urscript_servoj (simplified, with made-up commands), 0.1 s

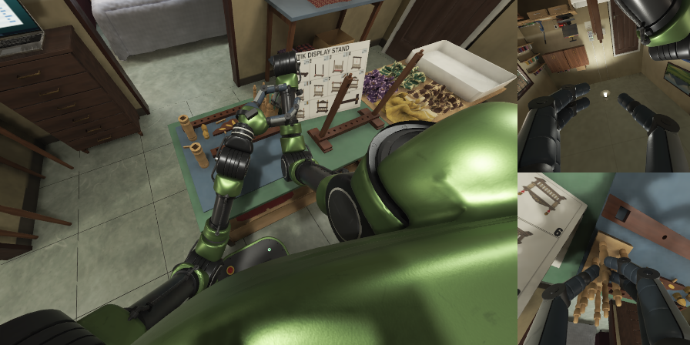R joints 16 35 96 -19 -94 -140, 665 -407 118, 18 10 -98, -50 87 0, 6, tips 0 -13 145, 12 9 147, -12 11 147. L joints -50 13 123 -15 -26 -83, 422 -278 362, 10 -97 23, 95 17 27, 39, tips 0 29 145, 12 -28 146, -12 -27 146. Torso joints 485. Base. Head -26 61. Camera 93 -30 673, 43 -21 -88, -43 -90 0
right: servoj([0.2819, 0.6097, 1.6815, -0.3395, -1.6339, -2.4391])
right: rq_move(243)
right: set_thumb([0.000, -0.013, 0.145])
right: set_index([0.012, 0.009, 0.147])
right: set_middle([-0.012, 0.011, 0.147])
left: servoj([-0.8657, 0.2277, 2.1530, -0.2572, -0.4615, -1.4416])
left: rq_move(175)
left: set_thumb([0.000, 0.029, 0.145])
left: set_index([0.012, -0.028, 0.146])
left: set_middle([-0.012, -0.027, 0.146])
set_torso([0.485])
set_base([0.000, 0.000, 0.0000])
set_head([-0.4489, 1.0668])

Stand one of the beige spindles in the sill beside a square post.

right: servoj([0.2981, 0.6570, 1.7025, -0.3026, -1.6977, -2.4698])
right: rq_move(255)
right: set_thumb([0.000, -0.001, 0.140])
right: set_index([0.012, -0.001, 0.143])
right: set_middle([-0.012, 0.002, 0.143])
set_base([0.000, 0.000, -0.0002])
set_head([-0.4472, 1.0668])
